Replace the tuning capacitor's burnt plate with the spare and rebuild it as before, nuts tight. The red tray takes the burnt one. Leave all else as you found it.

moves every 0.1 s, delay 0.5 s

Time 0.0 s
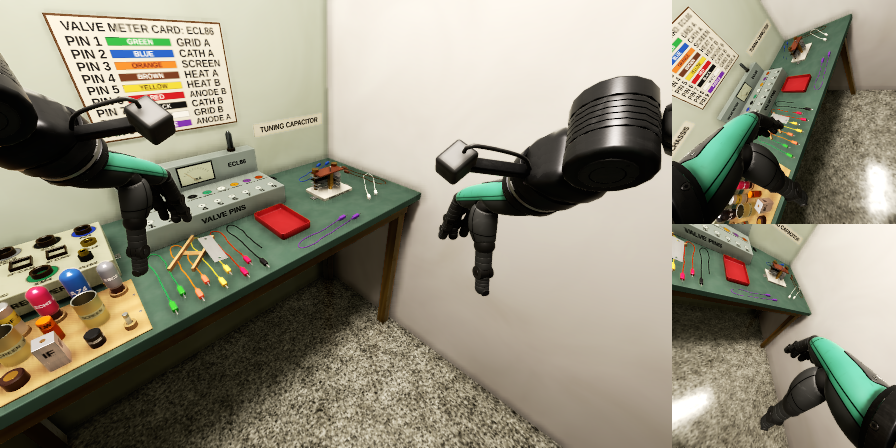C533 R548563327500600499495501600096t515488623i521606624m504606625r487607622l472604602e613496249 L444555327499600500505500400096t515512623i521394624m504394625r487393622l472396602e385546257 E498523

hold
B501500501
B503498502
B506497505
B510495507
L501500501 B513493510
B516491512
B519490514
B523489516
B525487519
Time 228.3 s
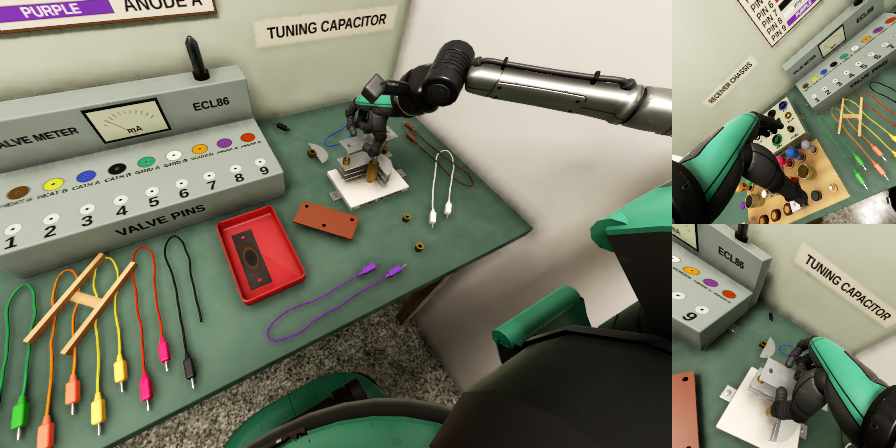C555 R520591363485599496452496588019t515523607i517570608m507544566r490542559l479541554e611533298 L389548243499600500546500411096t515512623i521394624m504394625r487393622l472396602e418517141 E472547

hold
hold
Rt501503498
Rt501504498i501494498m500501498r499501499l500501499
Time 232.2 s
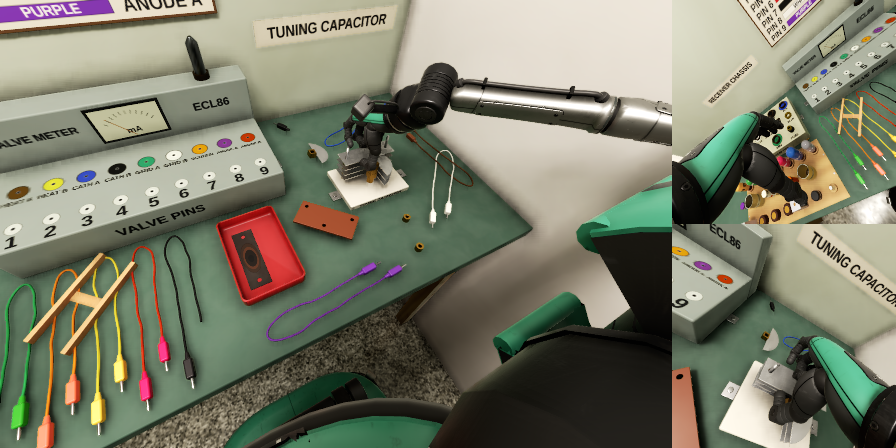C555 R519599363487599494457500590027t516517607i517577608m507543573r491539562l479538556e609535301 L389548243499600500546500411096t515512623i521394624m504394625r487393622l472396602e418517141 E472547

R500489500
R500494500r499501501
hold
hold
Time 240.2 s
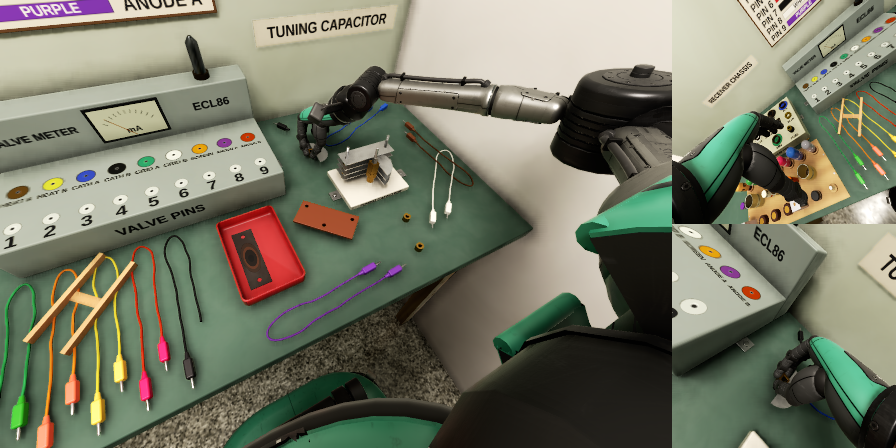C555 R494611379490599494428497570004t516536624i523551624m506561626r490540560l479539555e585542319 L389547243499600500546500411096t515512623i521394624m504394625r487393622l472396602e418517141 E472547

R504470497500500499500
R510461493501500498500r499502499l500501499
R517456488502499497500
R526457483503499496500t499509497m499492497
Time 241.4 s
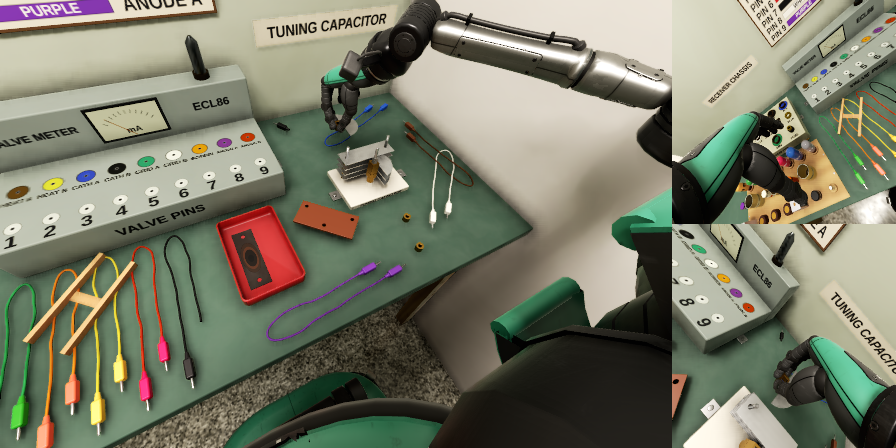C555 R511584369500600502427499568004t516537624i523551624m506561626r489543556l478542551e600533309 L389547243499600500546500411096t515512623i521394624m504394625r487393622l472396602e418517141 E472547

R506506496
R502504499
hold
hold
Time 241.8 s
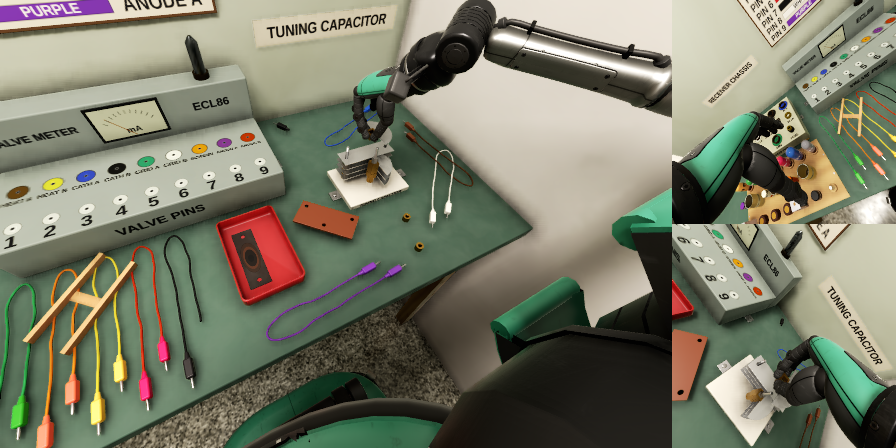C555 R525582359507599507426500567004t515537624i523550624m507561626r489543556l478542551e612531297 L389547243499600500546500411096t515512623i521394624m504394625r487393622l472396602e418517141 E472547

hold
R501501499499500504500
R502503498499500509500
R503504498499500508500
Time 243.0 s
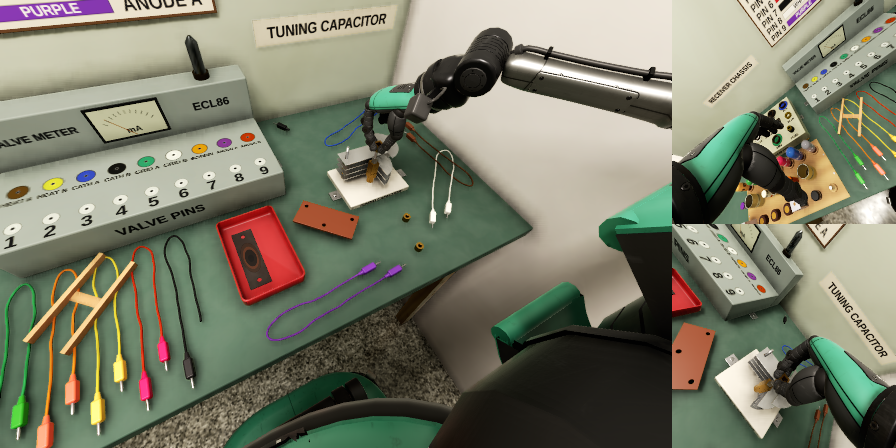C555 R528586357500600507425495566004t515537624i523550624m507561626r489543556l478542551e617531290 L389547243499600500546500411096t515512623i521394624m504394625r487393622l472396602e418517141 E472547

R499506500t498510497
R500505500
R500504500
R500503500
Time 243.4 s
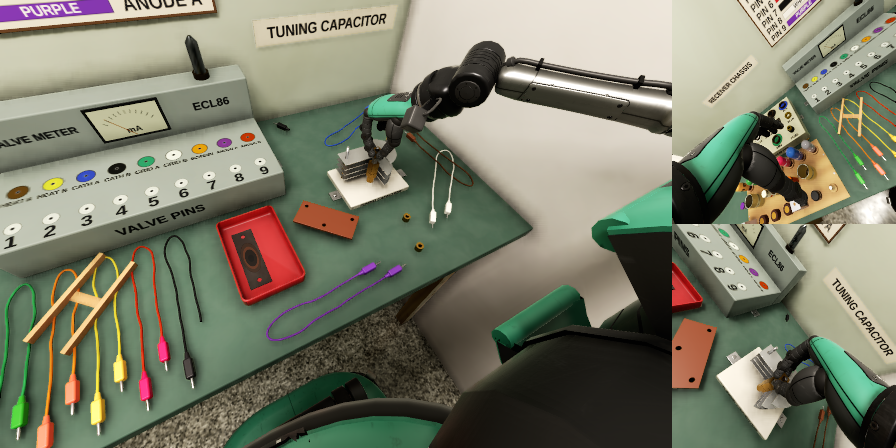C555 R528590357500600507425495566004t515537624i523550624m507561626r489543556l478542551e616532291 L389547243499600500546500411096t515512623i521394624m504394625r487393622l472396602e418517141 E472547

R500503500
R500503500
R500502500
hold
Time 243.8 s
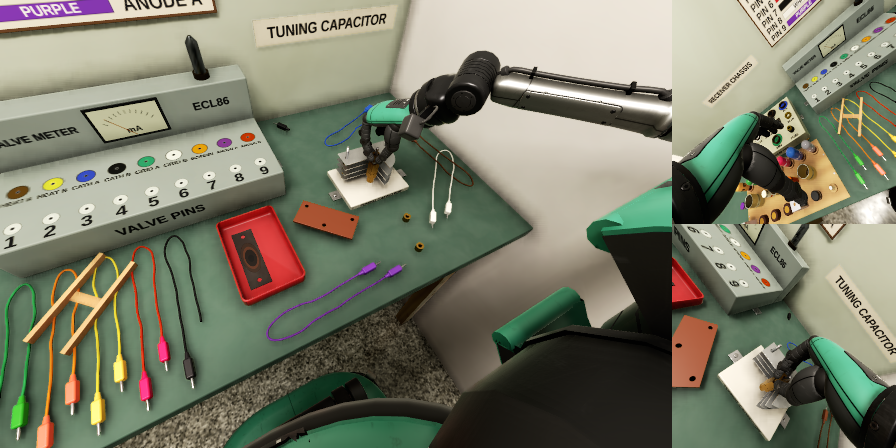C555 R528593357500600507425495566004t515536624i523550624m507561626r489543556l478542551e616532291 L389547243499600500546500411096t515512623i521394624m504394625r487393622l472396602e418517141 E472547

hold
R500500500
Ri500499500m499489495
hold
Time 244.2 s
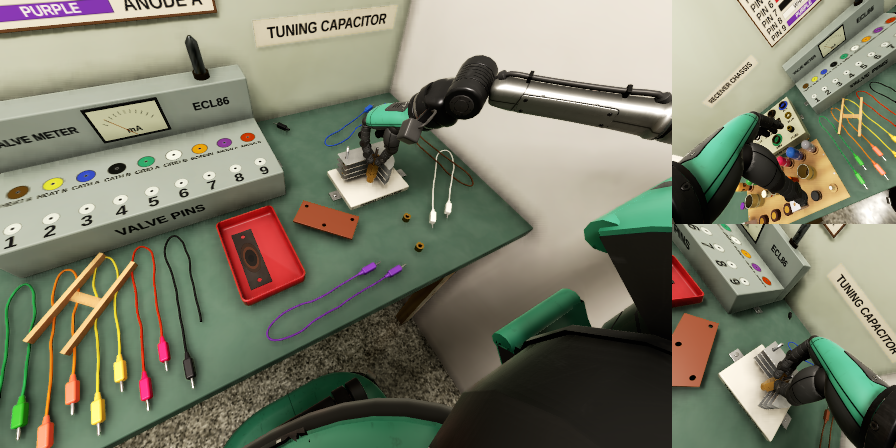C555 R528594357500600507425495566004t515536624i523550624m507561626r489543556l478542551e616532291 L389547243499600500546500411096t515512623i521394624m504394625r487393622l472396602e418517141 E472547

Rt500506499m500494498
R500501500t499500500i500500499m501500500
Rt500499500i500501500m500501500
R500500500t500499500i500502500m500502500
Rt500498499i500503500m500502499
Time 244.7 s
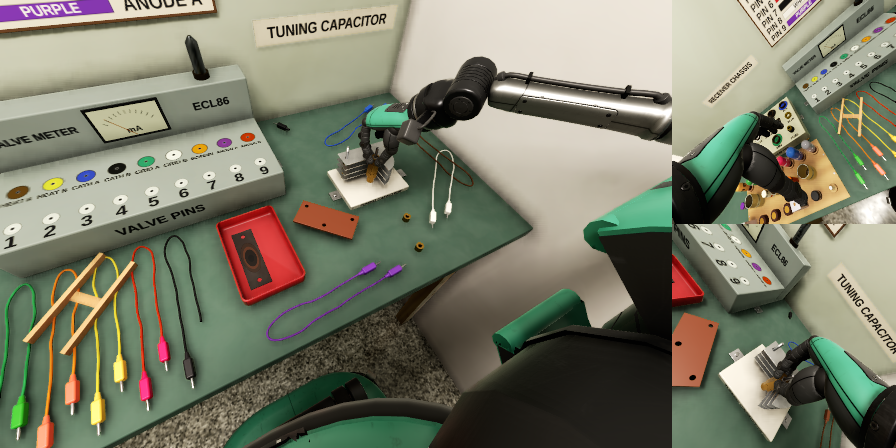C555 R528594357500600507425495566004t515536624i523550624m506561626r489543556l478542551e616532291 L389547243499600500546500411096t515512623i521394624m504394625r487393622l472396602e418517141 E472547

R500499500t500497500i500504500m500503500
Rt500494500i500511501m500506500r500498504l501498503
Ri501511502m500504500r500499504l500499503
Rm500501499r500498507l501498506
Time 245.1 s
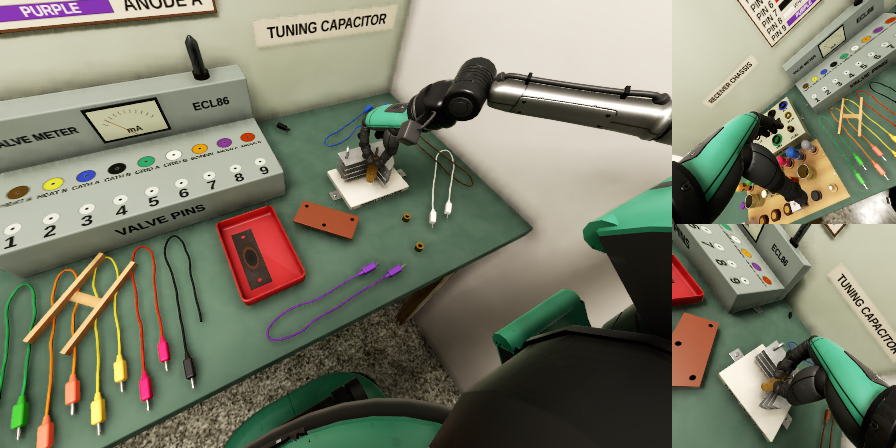C555 R528594357500600507425495566007t515535625i523551624m507563626r489543556l478542551e616532292 L389547243499600500546500411096t515512623i521394624m504394625r487393622l472396602e418517141 E472547

Ri500504501m500498500r500500504l500499503
Ri500502500m500498500r500500503
R501498500r500500502l500500502
R501492500r500500502
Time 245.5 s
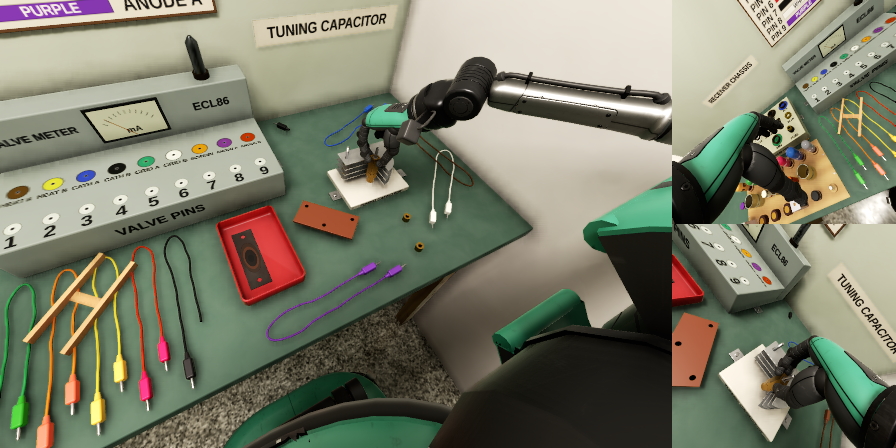C555 R528594357500600507425495566017t515530625i523558624m507567626r490542558l478541552e616532291 L389547243499600500546500411096t515512623i521394624m504394625r487393622l472396602e418517141 E472547

R500483500r500500502
R499474500l501500502
R500472498500499500500t500502499m500499499r500499502
R503479494500496500500t500506499i500498500m500497499r500499500l501500501
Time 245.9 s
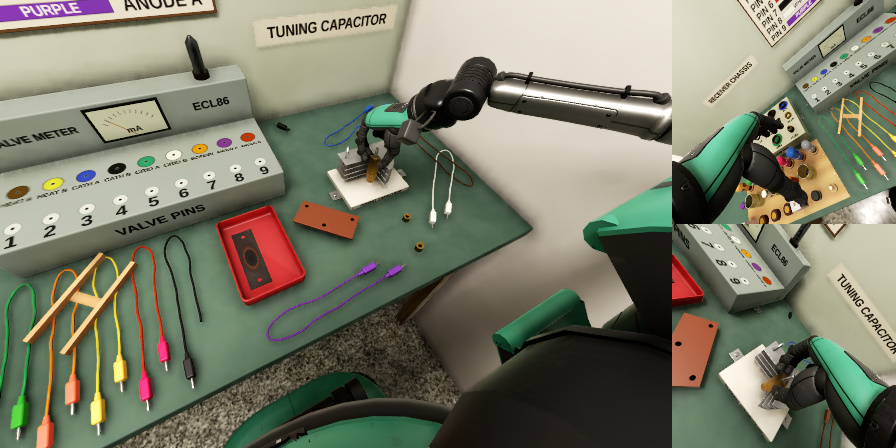C555 R528594357500600507425495566022t515528625i524565625m507566626r490541563l478540556e616532291 L389547243499600500546500411096t515512623i521394624m504394625r487393622l472396602e418517141 E472547

R507489489499492500500t500501500i500501500m500499500r500499501
R511497483498488500500t500504499i500498499m500498499r500500499
R513503478498485500500t500498500i500499500m500500501r500500501e510501481
R514507475499483500500t500502500m500499500e511502478
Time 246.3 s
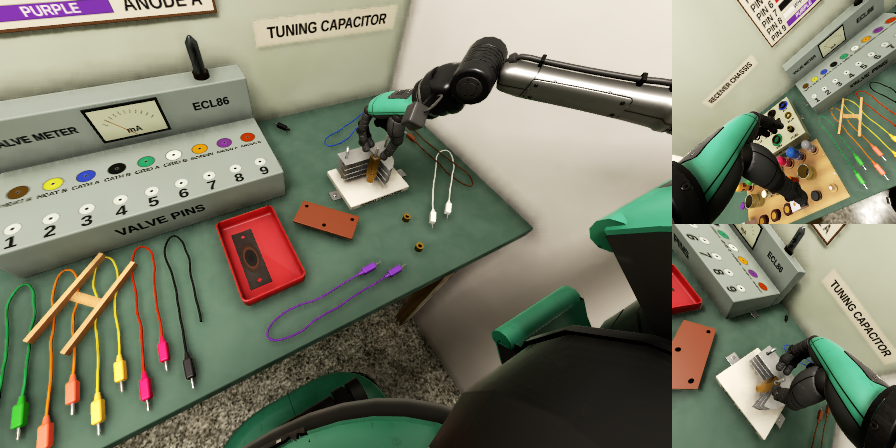C555 R528587357500600507425495566022t515528625i524565625m507566626r490541565l478540559e616531291 L389547243499600500546500411096t515512623i521394624m504394625r487393622l472396602e418517141 E472547

R515510475499483500500t501506499i499497500m499497499r500500498l500500498e509503479
R515510475499483500500t500499501i500500501m500499500r501500500l500499500
R515514474498482499500
R515515474498482499500i500501500r500500501
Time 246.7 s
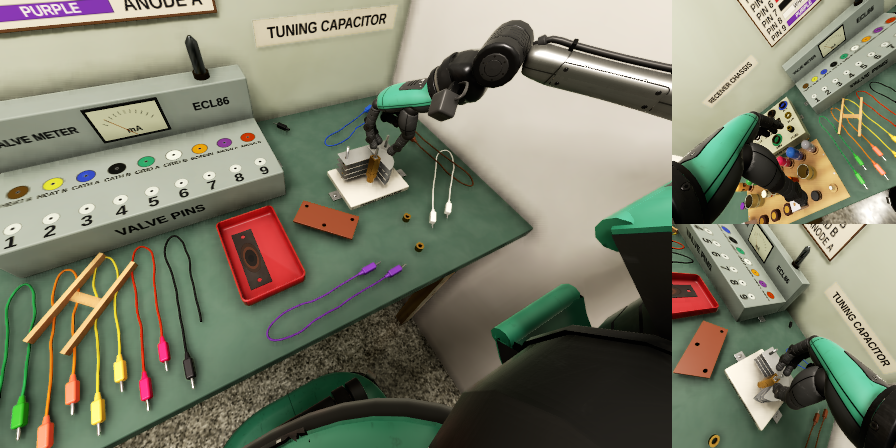C555 R531583352499600505418496556016t515532624i524564625m507564625r490540565l479540559e619530286 L389547243499600500546500411096t515512623i521394624m504394625r487393622l472396602e418517141 E472547

R515515475498482499500m500501500
R515516475498482499500t500499500
R515517475498482499500
R514518474499482499500
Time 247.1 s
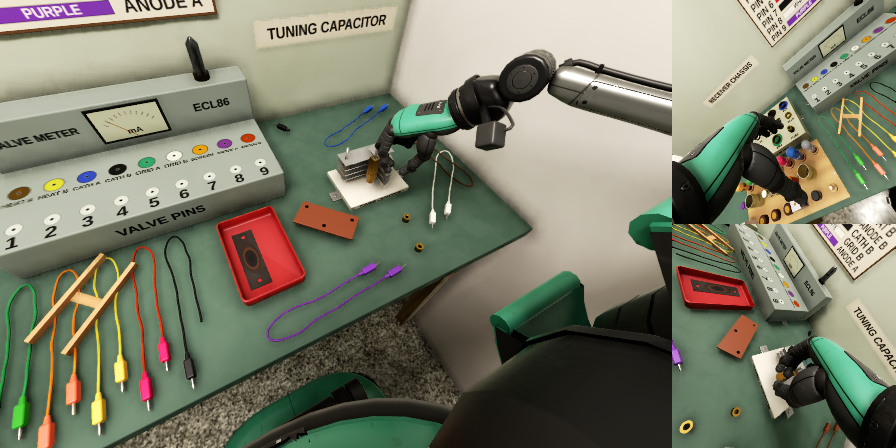C555 R537587342498600504407497535013t515534624i523563626m506562625r490540565l479539559e622531278 L389548243499600500546500411096t515512623i521394624m504394625r487393622l472396602e418517141 E472547

R514518475499483499500
R513519477499484499500
R512519480499486499500
R509517484499489499500
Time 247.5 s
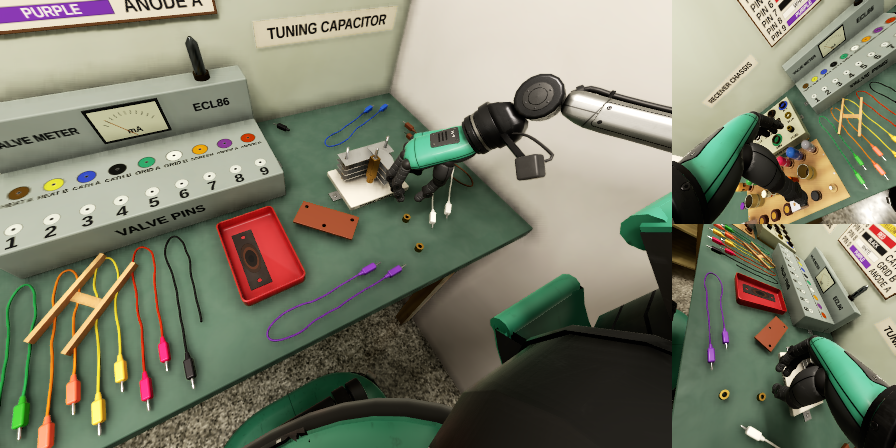C555 R543593332498600501401498511017t515531625i523563625m506563625r490540566l479539559e624531271 L389548243499600500546500411096t515512623i521394624m504394625r487393622l472396602e418517141 E472547

R507513490499492500500
R504510494
R502507497500498500500
R500504499
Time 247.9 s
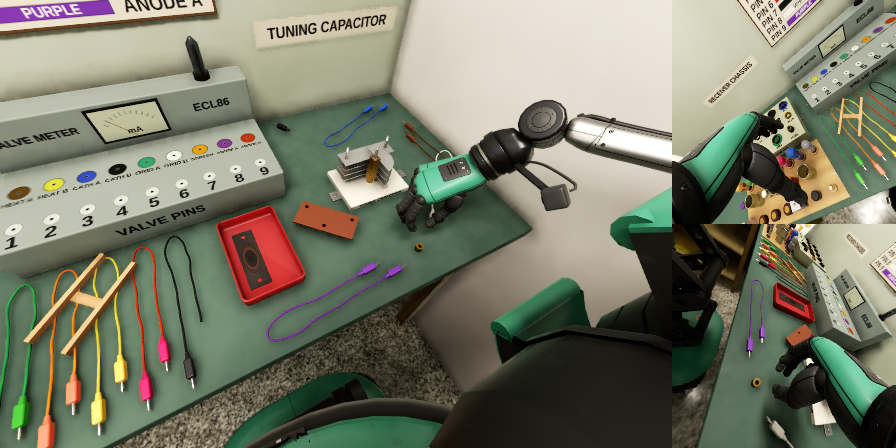C555 R548601322499600500401499488017t515531625i523563625m506563625r490540566l479539559e625531267 L389548243499600500546500411096t515512623i521394624m504394625r487393622l472396602e418517141 E472547

hold
hold
hold
R500502500
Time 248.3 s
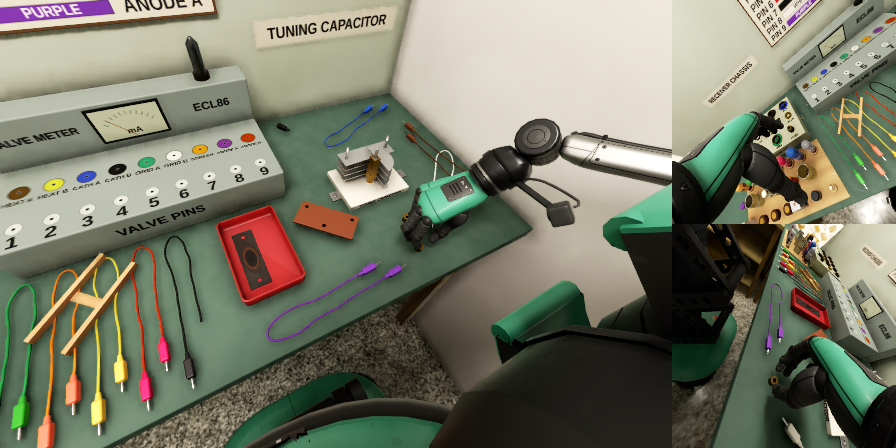C555 R551606318499600499402499478017t515531625i523563625m506563625r490540566l479539559e626530267 L389548243499600500546500411096t515512623i521394624m504394625r487393622l472396602e418517141 E472547

R500506500
R500509501e500504502
R500510501t500503500i500498500m500498500
R499508501t500506500i500496500m500495500
R500506500
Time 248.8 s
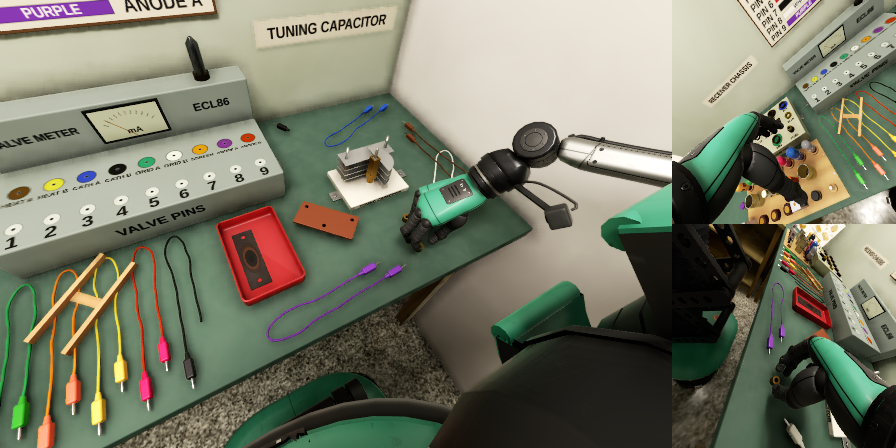C555 R551607318499600499402499478017t515531625i523563625m506563625r490540566l479539559e625530267 L389548243499600500546500411096t515512623i521394624m504394625r487393622l472396602e418517141 E472547

Rt500505500i500496500m500495500
Rt500501500i500495500m500495500
R500500500t500503499i500499500m500499500
Rt501508497i500499499m500499498r500500498l500501498
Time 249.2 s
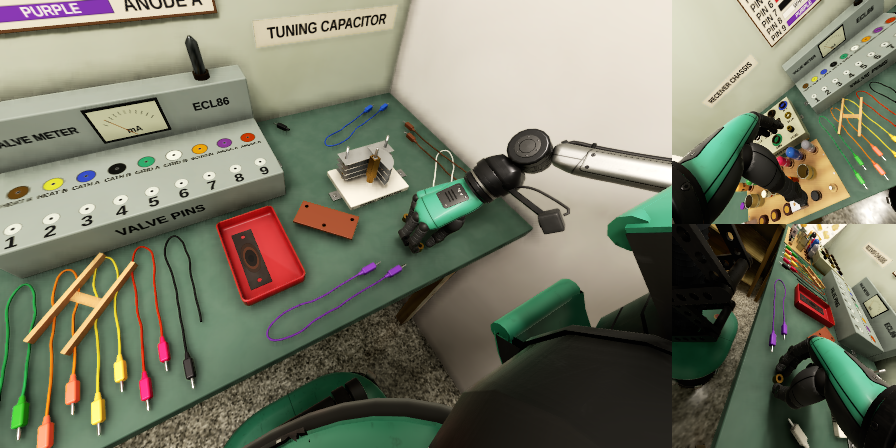C555 R551610318499600499402499478015t515532625i523562625m506562625r490540566l479539559e625531268 L389547243499600500546500411096t515512623i521394624m504394625r487393622l472396602e418517141 E472547

Rr500500497l501500497
Rt501509498i499497499m500496499l501501497
Rt500506499i499495499r500500497l501501498
Rr500500497l500500498
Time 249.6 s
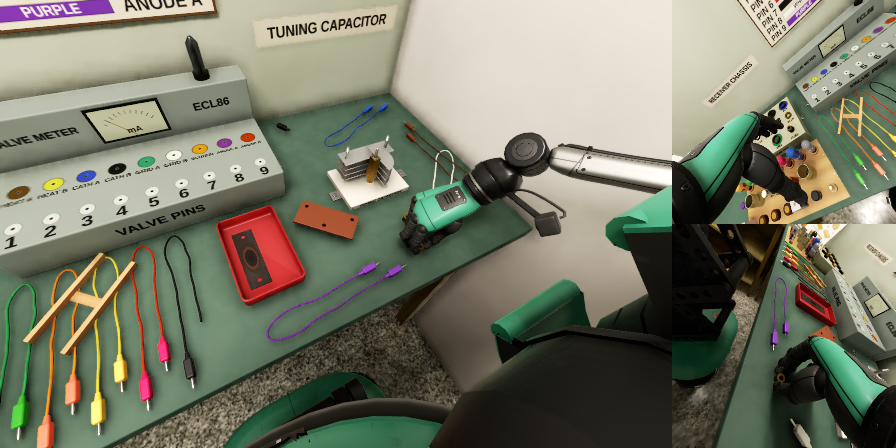C555 R551611318499600500402499478008t515535625i524558626m507557626r490540566l479539559e625531269 L389547243499600500546500411096t515512623i521394624m504394625r487393622l472396602e418517141 E472547

Rt500507498m499496498l500500498
Ri499497499r500501497l500500498
hold
hold
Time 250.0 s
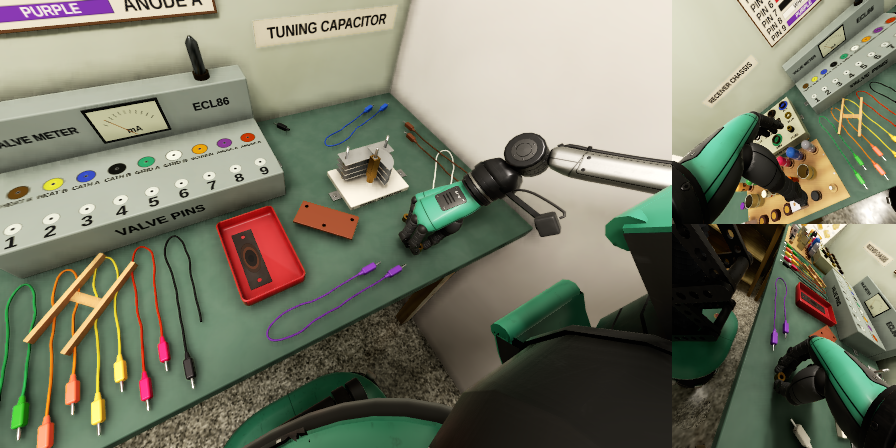C555 R551611318499600499402499478006t515537624i524559625m507559625r490540563l479539556e625531269 L389547243499600500546500411096t515512623i521394624m504394625r487393622l472396602e418517141 E472547

R500495500m500497499r500501499l500501499
R499489501
R497479503500502500500
R493472507500505500500
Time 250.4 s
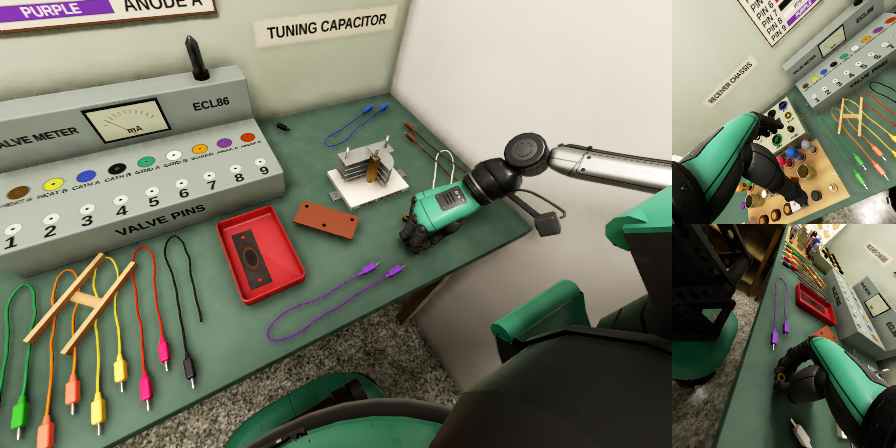C555 R551611318499600500402499478006t515537625i523558625m506558625r490541559l479540554e625531269 L389547243499600500546500411096t515512623i521394624m504394625r487393622l472396602e418517141 E472547

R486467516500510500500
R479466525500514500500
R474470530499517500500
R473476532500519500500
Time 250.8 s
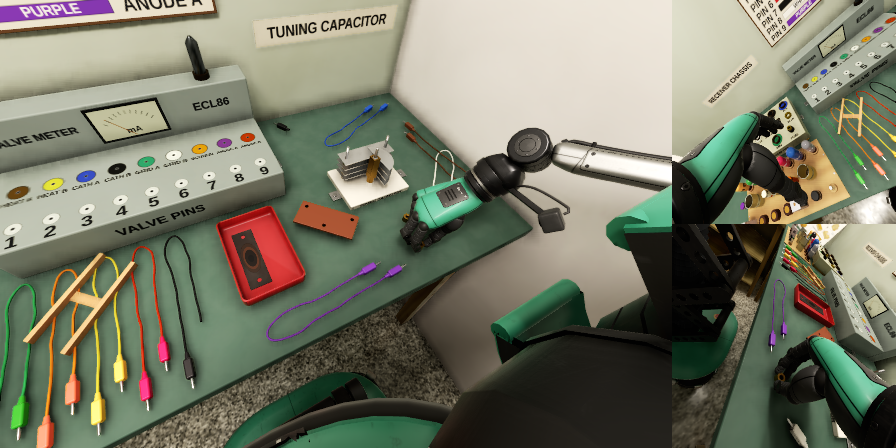C555 R551608318499600499402499478006t515537625i523559626m506558625r490542558l478541553e625531268 L389547243499600500546500411096t515512623i521394624m504394625r487393622l472396602e418517141 E472547

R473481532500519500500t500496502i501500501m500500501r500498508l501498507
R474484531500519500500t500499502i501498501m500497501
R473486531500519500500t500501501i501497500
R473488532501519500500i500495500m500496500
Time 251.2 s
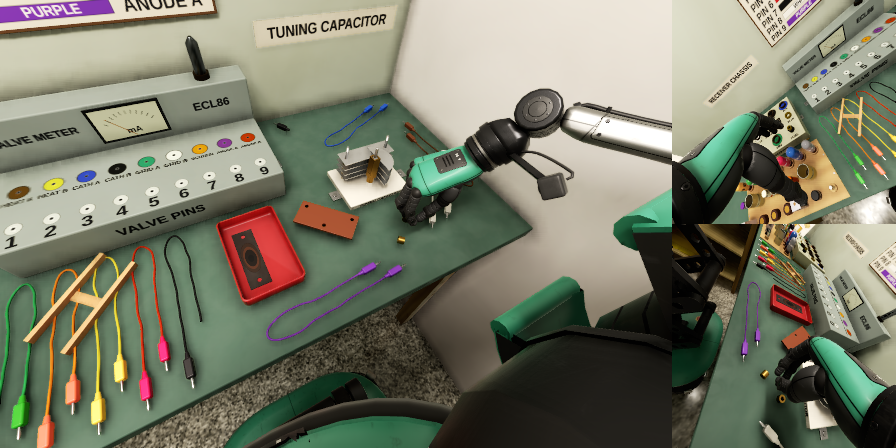C555 R544596326500600500400500493000t515543623i523556625m506555624r490542558l478541553e625531270 L389547243499600500546500411096t515512623i521394624m504394625r487393622l472396602e418517141 E472547

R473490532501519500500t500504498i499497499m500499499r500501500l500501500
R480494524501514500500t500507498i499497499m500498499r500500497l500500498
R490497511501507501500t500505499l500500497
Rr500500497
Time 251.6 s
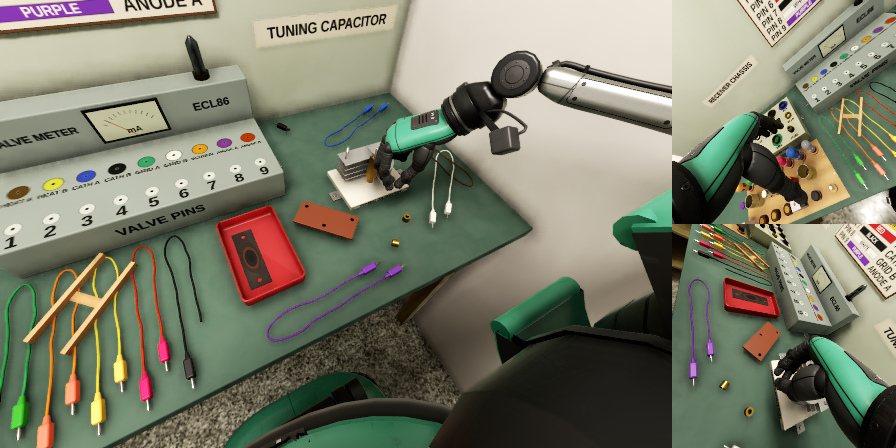C555 R534588338500600499402500519000t515541625i524555626m506554625r490540565l479539559e621531281 L389547243499600500546500411096t515512623i521394624m504394625r487393622l472396602e418517141 E472547

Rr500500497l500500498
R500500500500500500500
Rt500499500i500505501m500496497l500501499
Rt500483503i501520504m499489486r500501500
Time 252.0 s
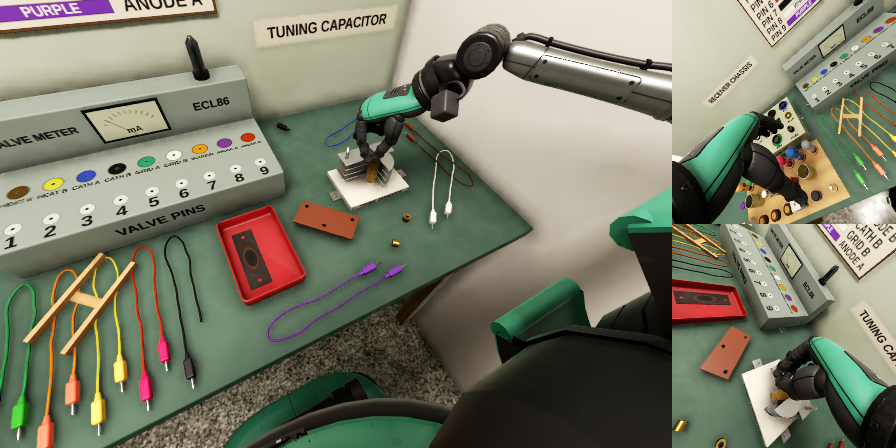C555 R524585349500600499408501540000t515543624i523552625m506552625r490540565l479539558e616531292 L389548243499600500546500411096t515512623i521394624m504394625r487393622l472396602e418517141 E472547

Rt499468503i498538503m499486468r500500502l500500501
R501499499t497454499i495540499m500493458r499501503l500500502
Rt501465497i492528496m501501468r499500504l501499503
Rt501474495i494518495r500500502
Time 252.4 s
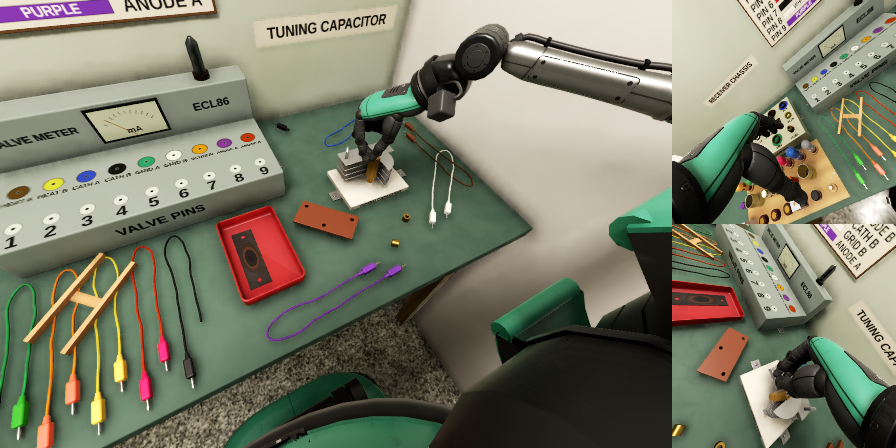C555 R524585349499600499409500541000t515543624i524553625m506552625r491540561l479539556e616531292 L389547243499600500546500411096t515512623i521394624m504394625r487393622l472396602e418517141 E472547

Ri496510497r500500502l500500502
Rm500502496r500500501
hold
R500500500500499500500t500508502i499491502
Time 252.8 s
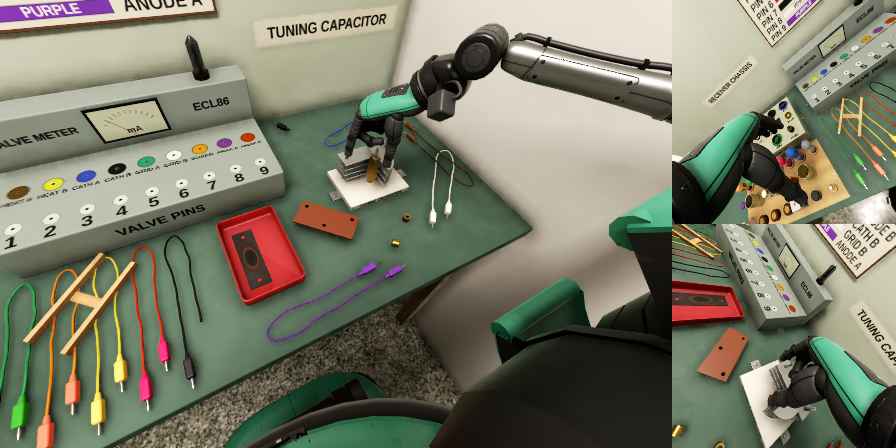C555 R524585349499600499409500541044t513506627i521593628m505539586r490540563l478539557e616531292 L389547243499600500546500411096t515512623i521394624m504394625r487393622l472396602e418517141 E472547

R500501498501497499500t500514502i499488502
R502502496503494499500t500516501i500489501
R503503492505488498500t500512500i500489500
R506505488507482498500t500510500i500489500
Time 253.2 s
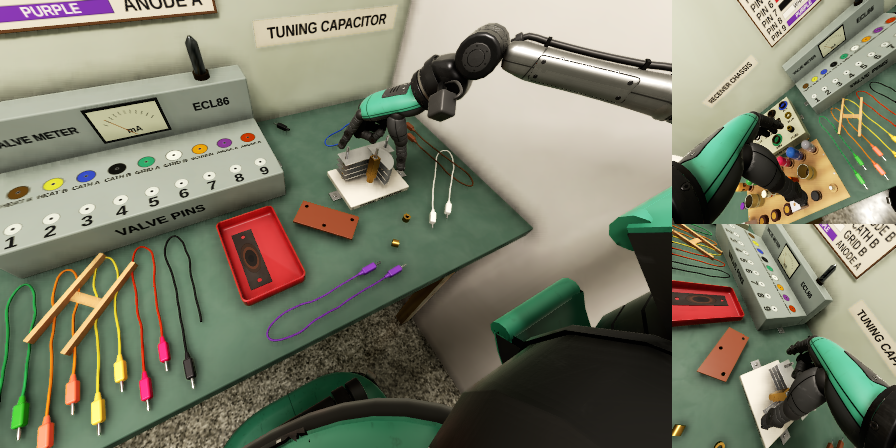C555 R524585349499600499409500541071t515489623i515606624m506543576r490540566l479539560e616531292 L389547243499600500546500411096t515512623i521394624m504394625r487393622l472396602e418517141 E472547

R507507483510476498500t500511500i500488500
R509509481512472498500t500512500i500489500
R510510480514469499500t500510500i500489500
R511511479514468501500t500509500i500488500
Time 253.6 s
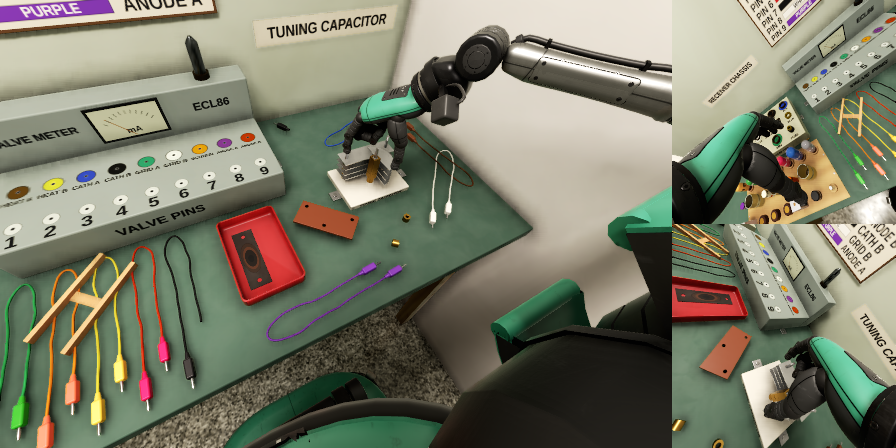C555 R525585348500600502407500536050t515503625i515593626m506544574r490540566l478539560e616531292 L389547243499600500546500411096t515512623i521394624m504394625r487393622l472396602e418517141 E472547

R512512479513468503500t500509500i500489500
R511512480513468504500t500504500i500494500
R512512481513468505500t500504500i500496500
R512512481513468506500t500502499i500495499e506504484
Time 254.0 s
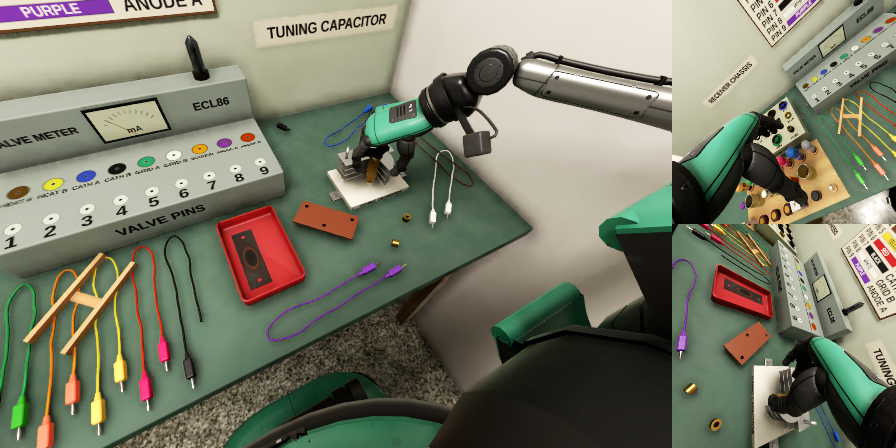C555 R527588342500599517400499502030t515516625i515579626m506544574r490540566l478539560e618531287 L389547243499600500546500411096t515512623i521394624m504394625r487393622l472396602e418517141 E472547

R513513482512468508500t501506498i501492498m500500497r500500497l501500498
R512514482510467509500t500501500i500500499m501500500r500500501l501500500
R513515483509468510500i500503501m500500501r500500501
R512516484508469511500i499504501l500500501
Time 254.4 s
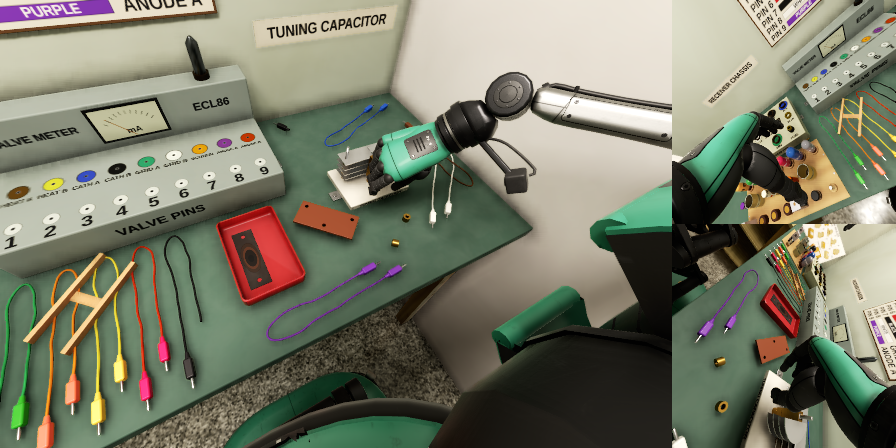C555 R531593334484593532409499458016t515525625i515568626m506544574r490540566l478539560e622530280 L389547243499600500546500411096t515512623i521394624m504394625r487393622l472396602e418517141 E472547

R511516486506472510500
R508515488505475509500
R506513491503481507500
R504511494502487505500
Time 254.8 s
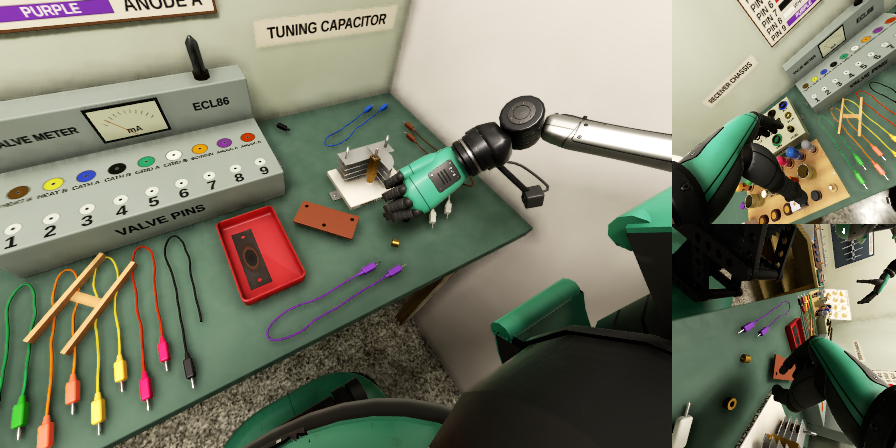C555 R535598327458585533436499423010t515528624i516564624m506544573r490540565l479539559e624531274 L389547243499600500546500411096t515512623i521394624m504394625r487393622l472396602e418517141 E472547

R503509496501493503500
R502507498500496501500
hold
R500501500
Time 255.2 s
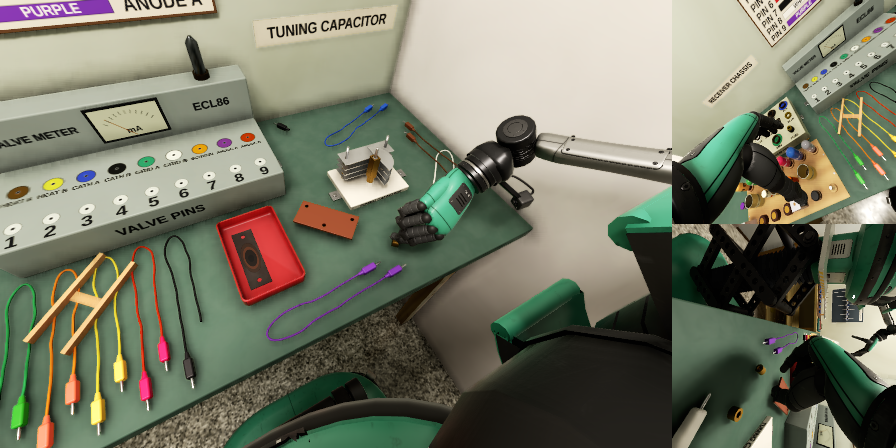C555 R539603321436574520468499405013t515527625i515566625m506544574r490540566l479539560e623532276 L389547243499600500546500411096t515512623i521394624m504394625r487393622l472396602e418517141 E472547

hold
hold
hold
R500503500
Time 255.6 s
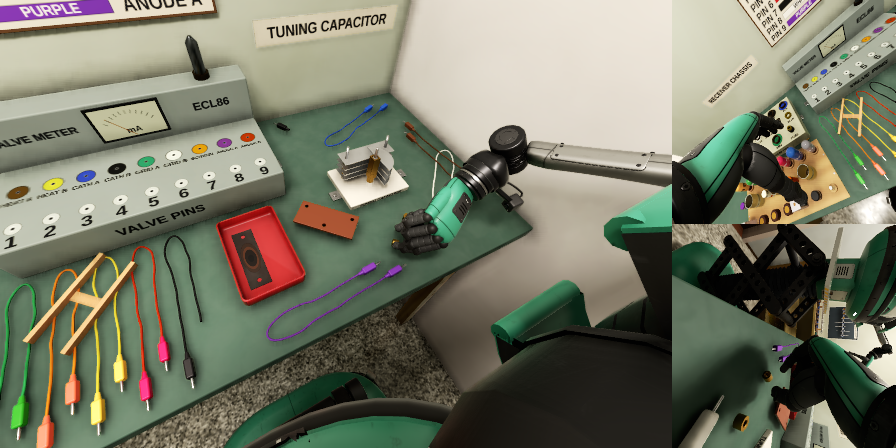C555 R540606319432571514478499402013t515527625i515566625m506544574r490540566l479539560e622533279 L389547243499600500546500411096t515512623i521394624m504394625r487393622l472396602e418517141 E472547

R500506501
R500509500
R500510500501500500500t500504500i500498500
R500509500t500506500i500495500
R500506500t500506500
Rt500505500i500495500
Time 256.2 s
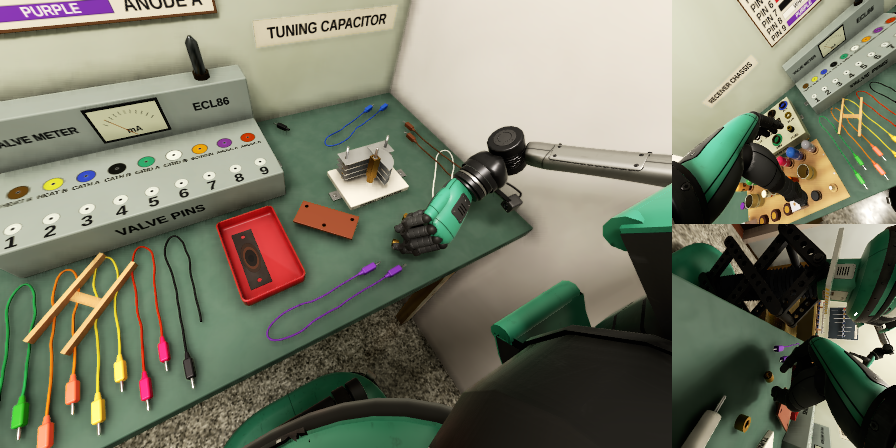C555 R540607319432572515478499403013t515527625i515566625m506544574r490540566l479539560e622533280 L389547243499600500546500411096t515512623i521394624m504394625r487393622l472396602e418517141 E472547

Rt500505500i501495500
Rt500505500i501495500
Rt500502499i500498499
Rt501506498i501494498m500500498r500500498l500500499
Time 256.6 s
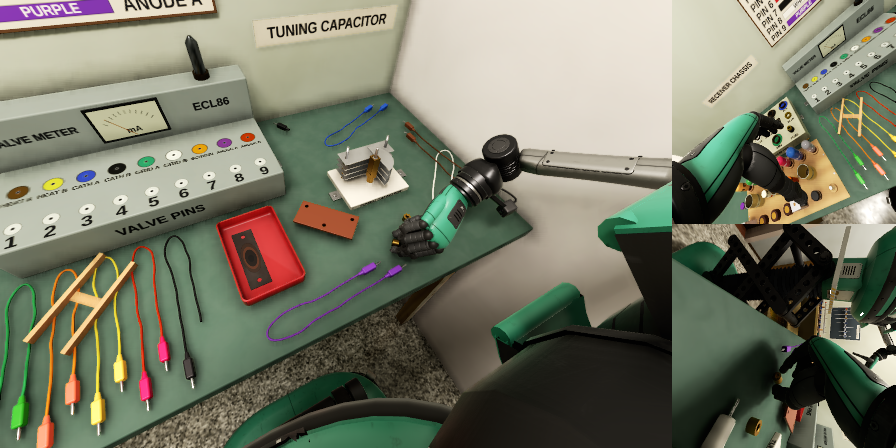C555 R540611319432571515478499403007t515531625i515563625m506544574r490540566l479539560e621533281 L389547243499600500546500411096t515512623i521394624m504394625r487393622l472396602e418517141 E472547

Rt501509497i501491497m500500497r500500497l501500497
hold
R500500500t501509497m500500497r500500497l501500497
Rm500500497r500500497
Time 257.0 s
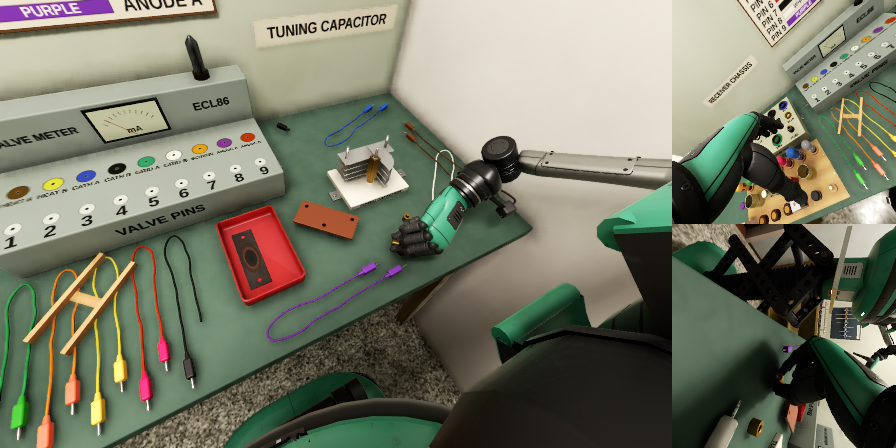C555 R540611319432572515478499403002t515534625i516560626m506544574r490540566l479539560e621533282 L389547243499600500546500411096t515512623i521394624m504394625r487393622l472396602e418517141 E472547

Rm500500497l500500498
Rm500500497r500500497l500500498
hold
Rm500500497r500501497l500501498
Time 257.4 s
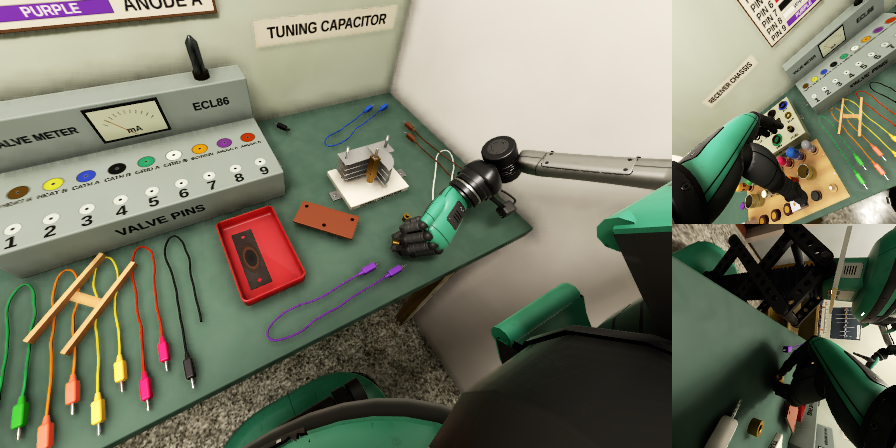C555 R540611319432572515478499403002t515534625i516559625m506544572r490540563l479539557e621533282 L389547243499600500546500411096t515512623i521394624m504394625r487393622l472396602e418517141 E472547

hold
R500499500m500500497r500501498l500501498
R500494500
R500489500499501499500m500500497r500501498l500501499
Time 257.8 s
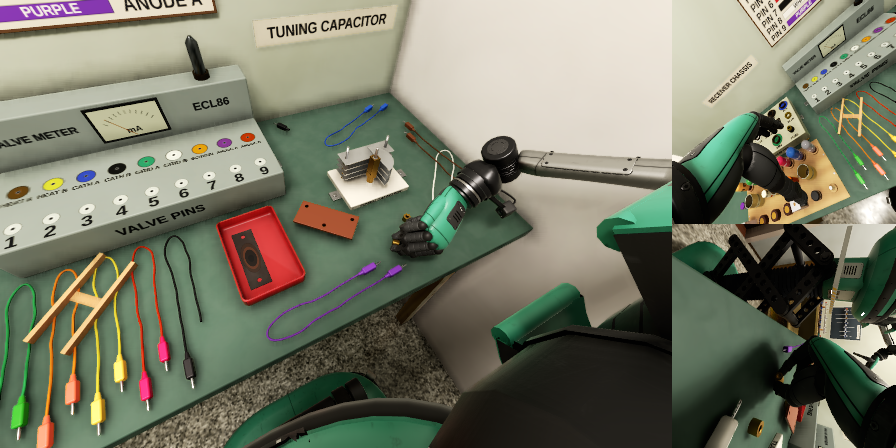C555 R540612319432572515478499403001t515535624i516559625m506544568r490540560l479539554e621533282 L389547243499600500546500411096t515512623i521394624m504394625r487393622l472396602e418517141 E472547

R499489500498507493500
R498493499495514486500
R496495499492521479500m500501499r499502499l500501499
R496496499488525475500
R495496500485527474500
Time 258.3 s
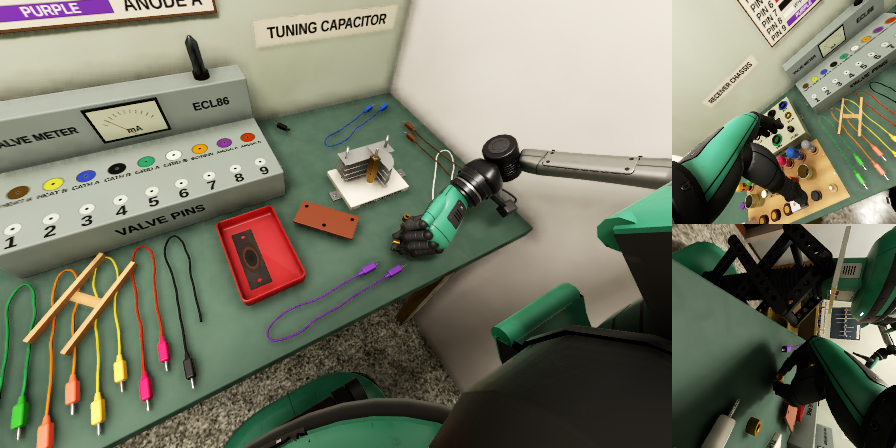C555 R540610319432572515478499403002t515535624i516559625m506544565r490541557l478541552e621533281 L389547243499600500546500411096t515512623i521394624m504394625r487393622l472396602e418517141 E472547

R495496501482528475500
R496496502479528477500
R497497503477529479500
R498499504475528481500
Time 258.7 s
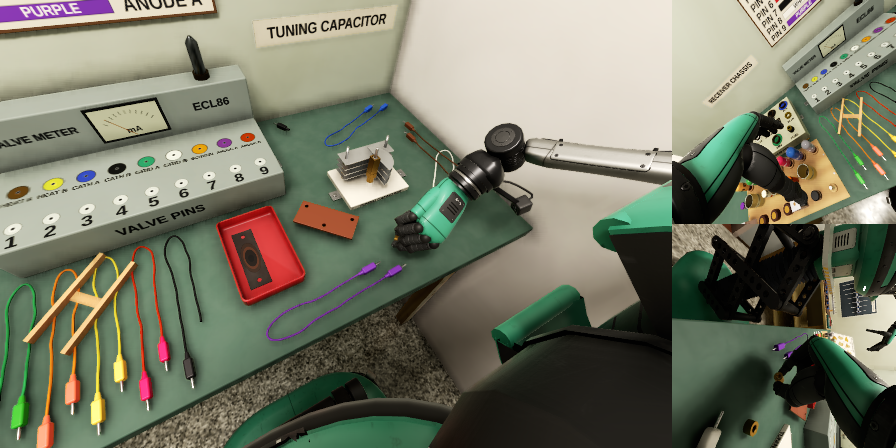C555 R539608319453586521457499410002t515535624i516559625m506545562r490543556l478542551e622532279 L389547243499600500546500411096t515512623i521394624m504394625r487393622l472396602e418517141 E472547

R498500504474528484500
R499501504472528487500
R500501504472528489500
R501503504471527492500
